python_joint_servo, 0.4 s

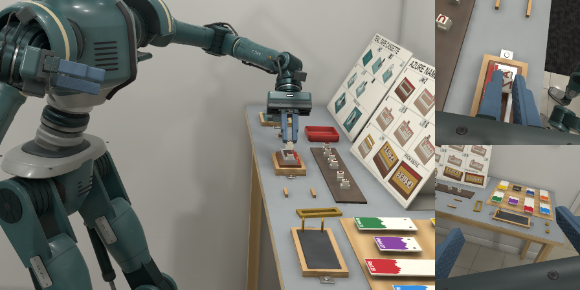R joints -9 32 73 142 -73 90 -38, 290 -345 315, 82 52 -24, 57 -72 39, 110. L joints 47 72 -57 106 -76 53 -45, 459 257 82, 27 -60 -75, -91 -41 1, 13. Torso joints 411. Base. Camera 930 -1292 554, -38 88 -29, 91 40 3
right.servo_j([-0.149, 0.556, 1.274, 2.475, -1.269, 1.575, -0.660])
right.gripper.move(0.110)
left.servo_j([0.822, 1.263, -0.998, 1.857, -1.324, 0.930, -0.785])
left.gripper.move(0.013)
torso.move(0.411)
base.move(0.000, 0.000, 0.000)

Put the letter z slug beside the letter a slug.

left.servo_j([0.797, 1.242, -1.013, 1.842, -1.353, 0.894, -0.799])
left.gripper.move(0.009)
